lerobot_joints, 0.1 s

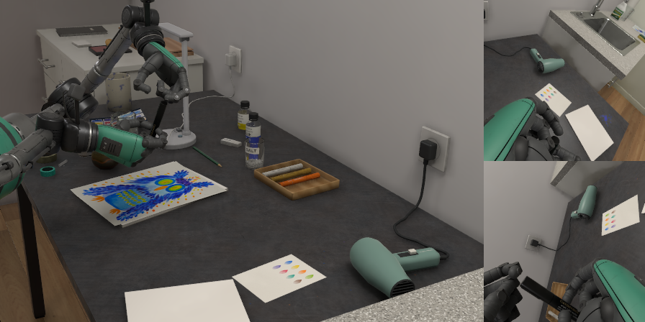R joints 138 -5 -88 101 -146 65 19, 492 319 232, 27 96 2, 88 -24 -41, 1, tips 16 35 106, 18 57 108, 6 45 63, -10 43 56, -22 42 51. L joints -24 95 95 102 124 -83 66, 501 292 304, -2 -84 -55, -94 -17 29, 16, tips 17 -26 106, 17 -70 109, 6 -43 74, -10 -40 66, -21 -39 59. Torso joints 39. Camera 1030 -812 666, -28 88 -38, 95 30 1
{"right_j1.pos": 138.0, "right_j2.pos": -5.3, "right_j3.pos": -88.3, "right_j4.pos": 100.8, "right_j5.pos": -146.3, "right_j6.pos": 65.3, "right_j7.pos": 18.7, "right_grip.pos": 1, "right_thumb_x.pos": 15.9, "right_thumb_y.pos": 34.9, "right_thumb_z.pos": 105.6, "right_index_x.pos": 18.4, "right_index_y.pos": 56.7, "right_index_z.pos": 108.4, "right_middle_x.pos": 6.2, "right_middle_y.pos": 44.9, "right_middle_z.pos": 62.9, "right_ring_x.pos": -10.3, "right_ring_y.pos": 43.1, "right_ring_z.pos": 56.1, "right_little_x.pos": -22.1, "right_little_y.pos": 42.1, "right_little_z.pos": 50.6, "left_j1.pos": -23.5, "left_j2.pos": 94.5, "left_j3.pos": 95.2, "left_j4.pos": 102.0, "left_j5.pos": 123.6, "left_j6.pos": -83.4, "left_j7.pos": 66.5, "left_grip.pos": 16, "left_thumb_x.pos": 17.4, "left_thumb_y.pos": -25.8, "left_thumb_z.pos": 106.5, "left_index_x.pos": 16.7, "left_index_y.pos": -70.1, "left_index_z.pos": 108.6, "left_middle_x.pos": 6.4, "left_middle_y.pos": -43.3, "left_middle_z.pos": 73.9, "left_ring_x.pos": -10.3, "left_ring_y.pos": -40.2, "left_ring_z.pos": 66.3, "left_little_x.pos": -21.3, "left_little_y.pos": -39.0, "left_little_z.pos": 59.3, "t1.pos": 38.8}

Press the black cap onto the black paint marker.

{"right_j1.pos": 138.1, "right_j2.pos": -5.3, "right_j3.pos": -88.3, "right_j4.pos": 100.8, "right_j5.pos": -146.2, "right_j6.pos": 65.3, "right_j7.pos": 18.6, "right_grip.pos": 0, "right_thumb_x.pos": 19.2, "right_thumb_y.pos": 49.2, "right_thumb_z.pos": 97.3, "right_index_x.pos": 22.2, "right_index_y.pos": 40.8, "right_index_z.pos": 97.6, "right_middle_x.pos": 6.2, "right_middle_y.pos": 45.0, "right_middle_z.pos": 62.8, "right_ring_x.pos": -10.7, "right_ring_y.pos": 42.6, "right_ring_z.pos": 55.9, "right_little_x.pos": -21.7, "right_little_y.pos": 42.1, "right_little_z.pos": 50.5, "left_j1.pos": -22.2, "left_j2.pos": 99.5, "left_j3.pos": 94.8, "left_j4.pos": 98.4, "left_j5.pos": 119.9, "left_j6.pos": -88.9, "left_j7.pos": 62.3, "left_grip.pos": 16, "left_thumb_x.pos": 17.3, "left_thumb_y.pos": -25.3, "left_thumb_z.pos": 106.4, "left_index_x.pos": 17.0, "left_index_y.pos": -68.1, "left_index_z.pos": 108.3, "left_middle_x.pos": 6.4, "left_middle_y.pos": -43.8, "left_middle_z.pos": 73.5, "left_ring_x.pos": -10.4, "left_ring_y.pos": -40.4, "left_ring_z.pos": 66.4, "left_little_x.pos": -21.4, "left_little_y.pos": -39.5, "left_little_z.pos": 58.6, "t1.pos": 38.7}
